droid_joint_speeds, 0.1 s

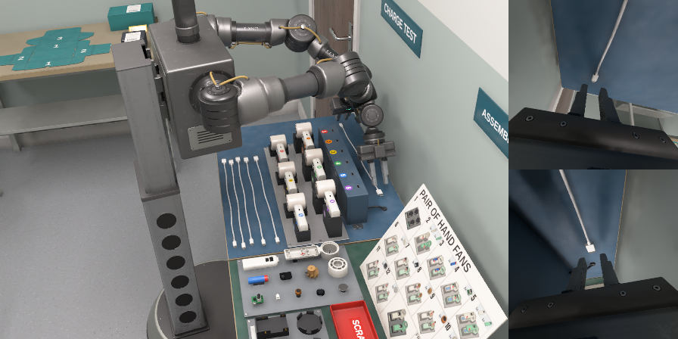R joints 90 -9 -141 63 -76 17 -102, 556 -195 36, -7 -52 -85, 99 -12 0, 26. L joints 87 -7 -136 54 -78 6 -123, 606 217 36, 6 54 -84, -99 11 0, 22. Torso joints 747. Base. Camera -136 -1439 1105, 18 79 -58, 96 -28 -8

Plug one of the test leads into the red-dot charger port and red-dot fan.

[-0.01, 0.01, 0.01, 0.03, 0.01, -0.03, 0.02, 0.77, -0.02, 0.00, -0.01, -0.03, 0.01, 0.00, -0.01, 0.80, 0.000, 0.000, 0.000, 0.00]
